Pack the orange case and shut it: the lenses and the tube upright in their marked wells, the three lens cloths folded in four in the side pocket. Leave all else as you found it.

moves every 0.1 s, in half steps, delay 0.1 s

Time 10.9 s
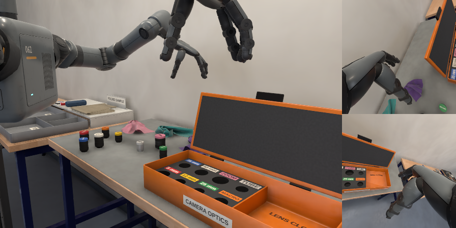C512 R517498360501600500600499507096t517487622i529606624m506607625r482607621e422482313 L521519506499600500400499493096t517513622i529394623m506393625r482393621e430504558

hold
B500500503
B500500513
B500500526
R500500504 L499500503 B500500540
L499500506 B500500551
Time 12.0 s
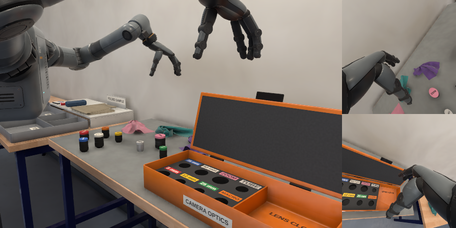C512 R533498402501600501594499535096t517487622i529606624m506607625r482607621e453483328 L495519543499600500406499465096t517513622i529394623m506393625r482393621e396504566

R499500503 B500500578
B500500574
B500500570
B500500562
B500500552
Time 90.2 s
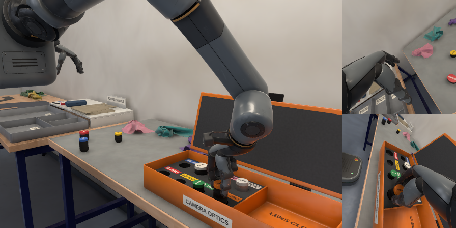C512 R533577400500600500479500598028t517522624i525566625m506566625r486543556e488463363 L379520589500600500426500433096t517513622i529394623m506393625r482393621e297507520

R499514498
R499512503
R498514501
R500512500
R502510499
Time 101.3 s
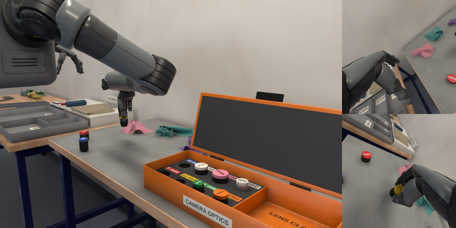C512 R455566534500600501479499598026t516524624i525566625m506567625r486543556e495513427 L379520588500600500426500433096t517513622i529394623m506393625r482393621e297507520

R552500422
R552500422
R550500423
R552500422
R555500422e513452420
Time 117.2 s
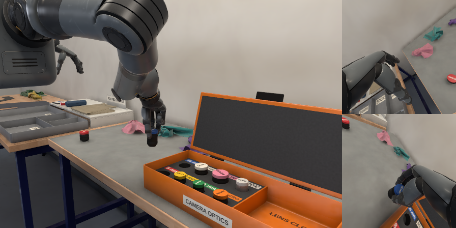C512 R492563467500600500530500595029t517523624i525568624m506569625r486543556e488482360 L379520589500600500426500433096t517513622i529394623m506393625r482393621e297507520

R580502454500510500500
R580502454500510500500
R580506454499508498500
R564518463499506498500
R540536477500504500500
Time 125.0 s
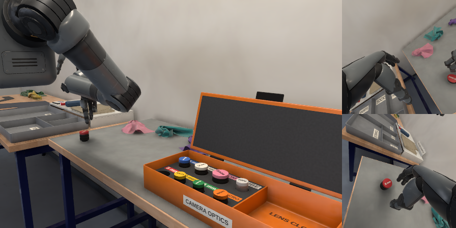C512 R407570551500600499481501598059t516509624i527585624m506585625r487541567e464527453 L378520589500600500426500433096t517513622i529394623m506393625r482393621e297507520

R462536541e480470546
R483550518e499472529
R499550503501500502500e508478516
R504536500e509482511
R504520500e506490506
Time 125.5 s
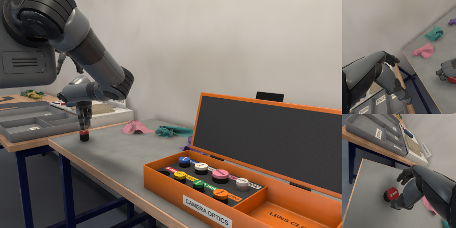C512 R402581556500600500479500598059t516509624i527585624m506585625r487541567e462520461 L379520589500600500426500433096t517513622i529394623m506393625r482393621e297507520

hold
hold
hold
R499506498
R499516498e502494506
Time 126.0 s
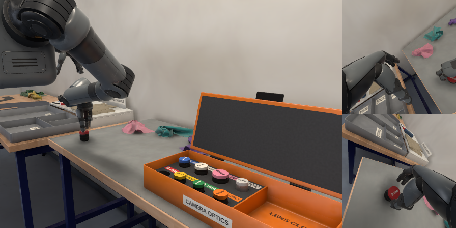C512 R402582556500600500479500598059t516509624i527585624m506585625r487541567e462520462 L378520589500600500426500433096t517513622i529394623m506393625r482393621e297507520

R499526498e502486511
R501530502e500484512
R500526500e498488511
R500520500e498492508
hold
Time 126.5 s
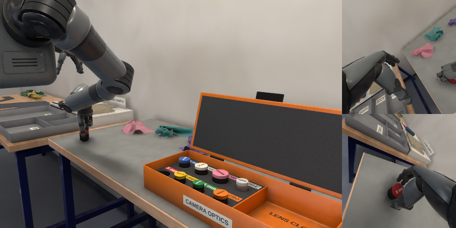C512 R402589556500600500479500598059t516509624i527585624m506585625r487541567e462517464 L378520589500600500426500433096t517513622i529394623m506393625r482393621e297507520

hold
hold
R502500499t501507500i499495500m500495500
hold
Ri499495500m500495500
Rt500504500i500495500m500494500
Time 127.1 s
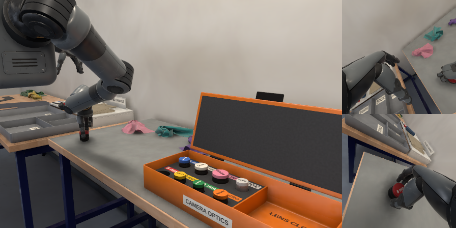C512 R402589556500600500479500598050t517515624i527581624m506581625r487541567e462517464 L379520589500600500426500433096t517513622i529394623m506393625r482393621e297507520

Rt500503500i500495500m500494500
Rt500503500i500495500m500494500
Rt500504500i500495500m500494500
Ri500495500m500494500
Rt500499500i500496500m500499500
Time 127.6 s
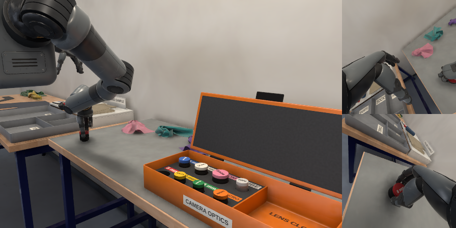C512 R402589556500600500479500598038t517518624i526574625m506573625r487541567e462517464 L379520589500600500426500433096t517513622i529394623m506393625r482393621e297507520

Ri500495500m500500499
Rt500504499i500499500m500497499
Rt500512498i500498499m500494498r500500498
Rr500500497
Rt501512498i500496499m500494498
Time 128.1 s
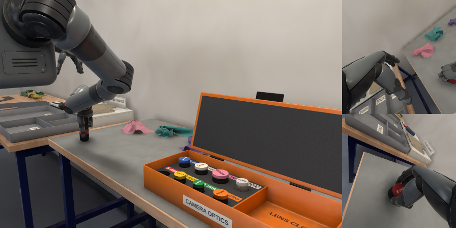C512 R402589556500600500479500598036t517519623i526572624m506571625r487541565e462517464 L379520589500600500426500433096t517513622i529394623m506393625r482393621e297507520

Rm500493498r500500497
Rt501512498r500500497
Ri500495499
Rr500500497
Rm500492498
R500492500t501513498r500500497
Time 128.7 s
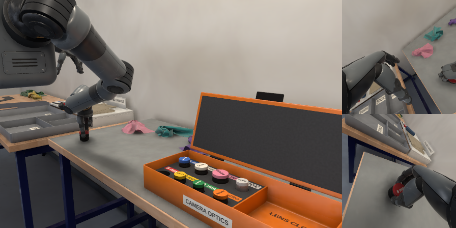C512 R402589556500600500479500598035t517519623i526571624m506571625r487541560e462517464 L379520589500600500426500433096t517513622i529394623m506393625r482393621e297507520

R500480500r500501497e511480510
R500464500t501514498
R500450500i500494499
R504434495t501515497m500491497r500501499
R511420488t501516497
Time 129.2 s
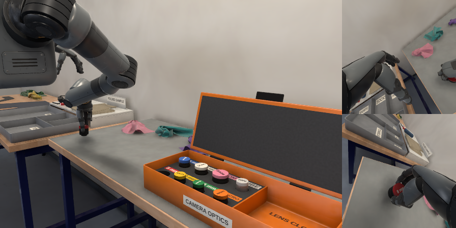C512 R402578556500600500479500598035t517520624i526571624m506571625r487542557e466511466 L378520589500600500426500433096t517513622i529394623m506393625r482393621e297507520

R526426474499504498500
R545448455499506498500r500501500e562478470
R559472441498508501500e568488454
R565490435498508501500e565496442
R567500433498510501500e561500435
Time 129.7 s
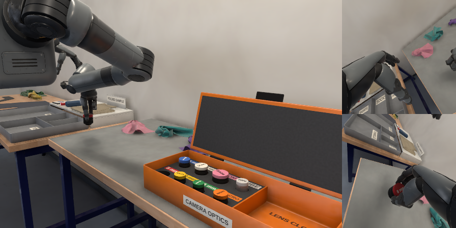C512 R414566544500600500485500599035t517520624i526571624m506571625r486543556e482507456 L379520589500600500426500433096t517513622i529394623m506393625r482393621e297507520

R567502433500510500500e555498434
R567502433500510500500
R567500433498510501500
R567500433497508499500
R567500433499508498500
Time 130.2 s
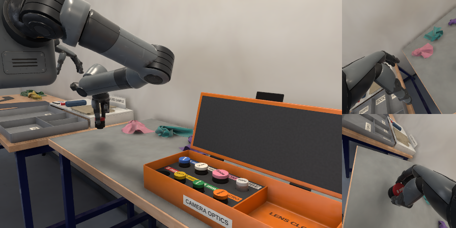C512 R432566526500600500494500600035t517520624i526571624m506571625r486543557e496506436 L379520589500600500426500433096t517513622i529394623m506393625r482393621e297507520

R567500433500510500500e535482418
R567500433498510501500e531476418
R567500433497510499500e524476416
R565500435500508500500e517472415
R565498435500508500500
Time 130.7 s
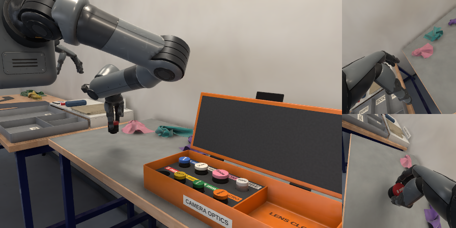C512 R450566509500600501502499600035t517520624i526571624m506571625r486543557e503501413 L379520589500600500426500433096t517513622i529394623m506393625r482393621e297507520

R565500435498510501500
R565500435498510501500
R566500436500510500500
R568498435499510498500
R565498435499508498500e487446428
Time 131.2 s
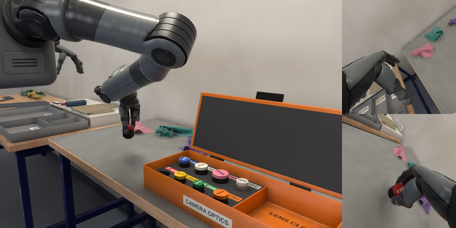C512 R466566493500600500510500599035t517520624i526571624m506571625r486543557e503493394 L379520589500600500426500433096t517513622i529394623m506393625r482393621e297507520

R565500435500508500500e483440433
R567500433500510500500e476446432
R564500433498510501500e471450436
R560500431498510501500e469446444
R555500427500510500500
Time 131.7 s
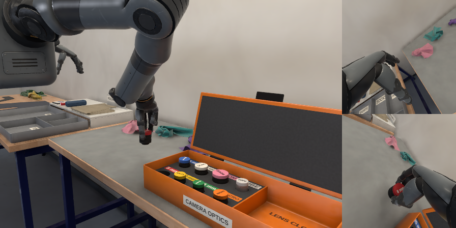C512 R485566473500600500519500598035t517520624i526571624m506571625r486543557e496475372 L379520589500600500426500433096t517513622i529394623m506393625r482393621e297507520

R549500421500508500500
R541502416500508500500
R532502413500510500500
R521502422500508500500
R514502444
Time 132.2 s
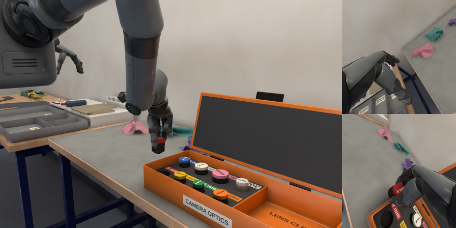C512 R495566451500600501527499596035t517520624i526571624m506571625r486543557e485461360 L379520588500600500426500433096t517513622i529394623m506393625r482393621e297507520

R510504460498504501500
R509504466
R507502467500502500500
R504508466500502500500
R503524472498504501500
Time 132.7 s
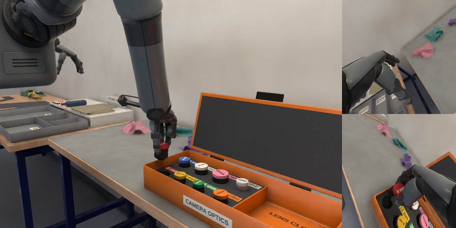C512 R497567442501600500530500596035t517520624i526571624m506571625r486543557e482456359 L379520589500600500426500433096t517513622i529394623m506393625r482393621e297507520

R503536479
R505538485
R505534492e515520509
R502522496e514512510 Le497494499
Re507504507 Le497496499
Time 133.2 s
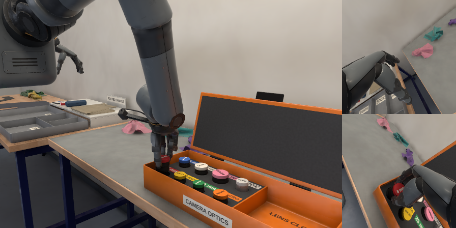C512 R498576439500600499531501595035t517520624i526571624m506571625r486543557e485461360 L379520589500600500426500433096t517513622i529394623m506393625r482393621e297507519

hold
R500498500
hold
hold
R501498502
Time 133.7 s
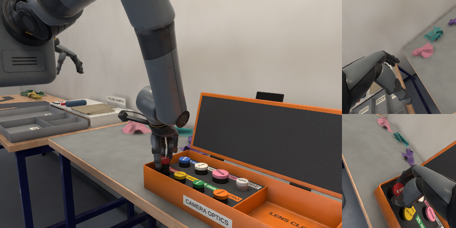C512 R497576439500600500531500595035t517520624i526571624m506571625r486543557e486461360 L379520589500600500426500433096t517513622i529394623m506393625r482393621e297506519

R502500503
R500504504
R499506503
R499510503
R500512500
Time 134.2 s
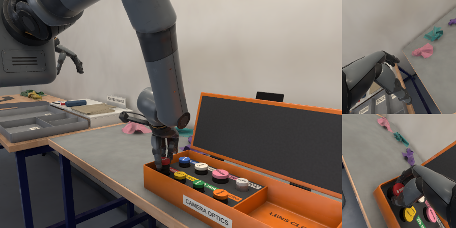C512 R498578440500600500531500595035t517520624i526571624m506571625r486543557e487463361 L379520589500600500426500433096t517513622i529394623m506393625r482393621e297506519

R500514500
R499514498
R500512500
R500510500
R500508500
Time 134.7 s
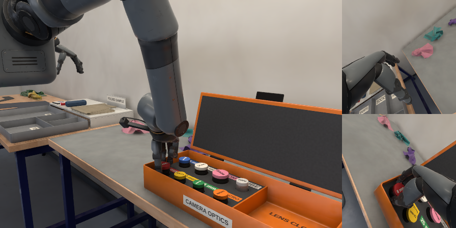C512 R498581440500600500531500595035t517520624i526571624m506571625r486543557e488465362 L379520589500600500426500433096t517513622i529394623m506393625r482393621e297506519

hold
R500502500
Rt500515497m500490496
hold
hold
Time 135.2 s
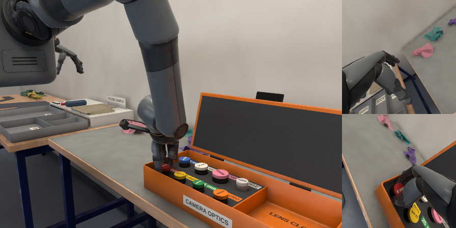C512 R498582440500600500531500595035t517520624i526571624m506571624r486543557e488466362 L379520589500600500426500433096t517513622i529394623m506393625r482393621e297506519

Rt500508499i500497500m500495499
Rt501500500i500501500m500500501
Rt500499500m500501500
Rt500499500i500502500m500501500
Rt500498500i500502500m500502499
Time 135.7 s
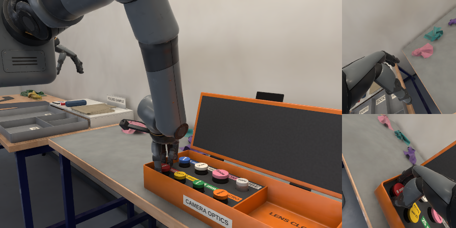C512 R498582440500600500531500595039t517518624i526573624m506572625r486543557e488466362 L379520589500600500426500433096t517513622i529394623m506393625r482393621e297506519

Rt500498500i500503500m500503500
Rt500495500i500505500m500506500r500498504
Rr500497506
Rt500495500i500504500r500498507
Ri500504501r500499506
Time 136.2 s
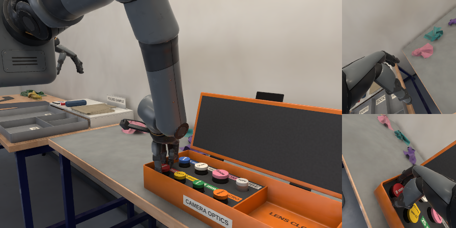C512 R498582440500600500531500595046t517515624i526576624m506578625r487541561e488466362 L379520589500600500426500433096t517513622i529394623m506393625r482393621e297506519

Rr500500504
Ri500504500
Rr500500501
Rr500500501
Ri500504500
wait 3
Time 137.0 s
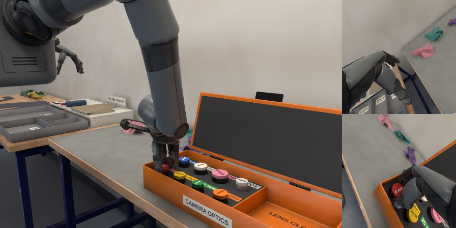C512 R498582439500600500531500595049t517514624i527579625m506579625r487540567e488466362 L379520588500600500426500433096t517513622i529394623m506393625r482393621e297506519

Lr501508501
Lr503537497
Lr505562472
Lr504555453
Rt500497499 Lr502529451
hold
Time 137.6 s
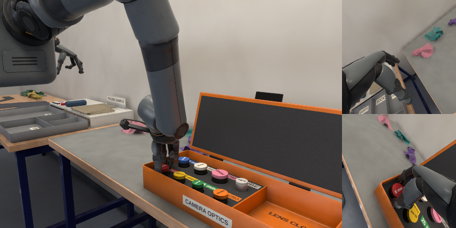C512 R498582440500600500531500595049t517514624i527580625m506579625r487540567e488466362 L379520588500600500426500433096t517513622i529394623m506393625r487458586e297506519

Ri500502499 Lr500500490
Lr500499497
L500500500500502500500t500498501i500502501m500502500
R497498499i500502500 L508504495500504500500t500493502i499507501m500508500
R497494499t500498501 L520510490500506500500t500489502i499511501m500512500
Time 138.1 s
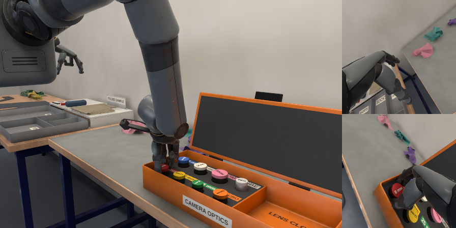C512 R498582439500600500531500595049t516513623i527579624m506579625r487540567e488466362 L379521588500600500425500434096t517511623i529397624m506396625r487459567e297506519

R498490501i500502501 L532516484500510500500t500490501i499512500m500512500
R500486500t501499501 L545520478500512500500t500488500i499511500m500512500
R500482500t500502500 L558526472500516500500t500490500i499512500m500512500
R500480500t500503500i500499500 L570532469500520500500t500490500i499512500m500512500
R501480502i500498500 L574534467500522500500t500488500i499512500m500512500
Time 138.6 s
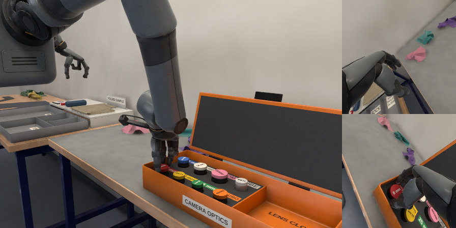C512 R498578439500600500531500595051t517513624i527581625m506579625r487540567e487463361 L393527582499600500417499444061t517494624i527417625m506415625r487459567e299506524

R501478502 L576532466502520499500t500490500i499511500m500512500
R501478502 L574532464501520497500t500490500i500505500m500505500
R499478503 L574534464499522498500t500492500i500504500m500505500
R498480508 L574534464499522498500t500495499i500504499m500504499r500500499
R499482513 L576532466500522500500t500501500i500502500m500502500
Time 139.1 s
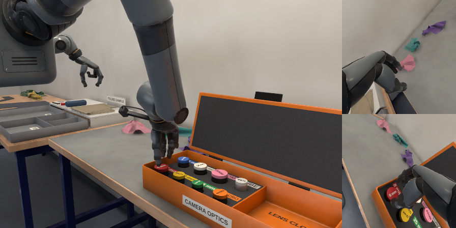C512 R498572440500600500531500595049t517514624i527579625m506579625r487540567e485459360 L413536572499600500408499461036t517480624i526427625m506427624r487459567e307504535

R499484517502500499500 L576534466500522500500t500498500i500501500m500501500
R497488518 L576534466501520497500t501486497i500506499m500506498r500500498
R499492520e502506499 L574532464501520497500t500498500i500499500m500500501r500501500e557530525
R497494521 L573532465499522498500i500499500m500499500r500500501
R498496523e513506506 L576530466499522498500m500497501e565524520
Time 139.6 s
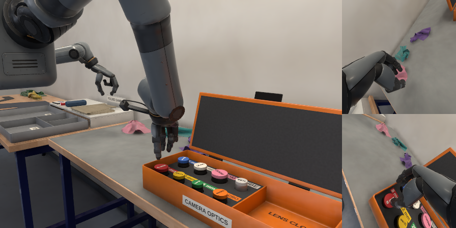C512 R497569445499600502530498595049t517514624i527579625m506579625r487540567e485458360 L433544563500600500402500481030t517476623i526429624m506429625r487460566e321508544

R497504521 L574538464499520498500
R496504519 L574536464500520500500
R498496523499500498500 L576530466502522499500
R497500521 L574534464499520498500
R500500522 L576532466499518498500
